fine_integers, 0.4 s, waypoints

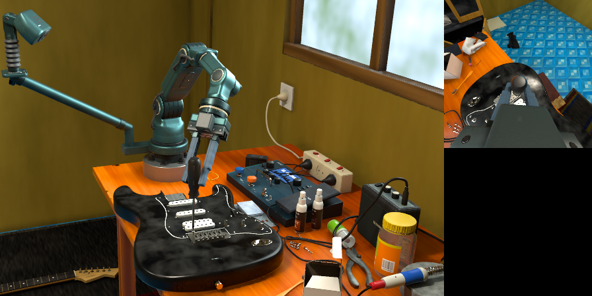R 458 -94 897, 45 -44 -77, -70 -72 1, 26. Camera 1474 -485 1359, -86 38 -34, 40 92 3
45766,-9380,89732,25385,-10255,9044,2563

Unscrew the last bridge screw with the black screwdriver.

45780,-9374,89764,23244,-13272,8344,0
